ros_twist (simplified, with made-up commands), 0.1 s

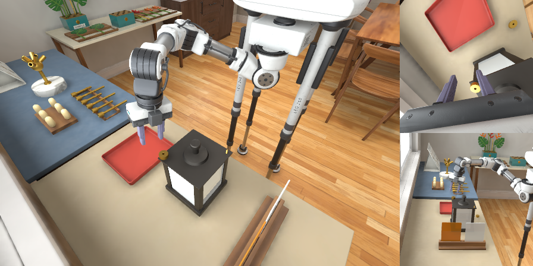R 769 -116 236, 14 -4 -99, -93 32 -15, 45. Base. Camera 995 247 662, -55 -43 -71, -61 79 -1

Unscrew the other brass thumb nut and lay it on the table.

twist: {linear: {x: 0.021, y: 0.118, z: 0.007}, angular: {x: 0.06, y: 0.31, z: -0.62}}
gripper: {position: 0.045}
cmd_vel: {linear: {x: 0.000, y: 0.000}, angular: {z: 0.00}}
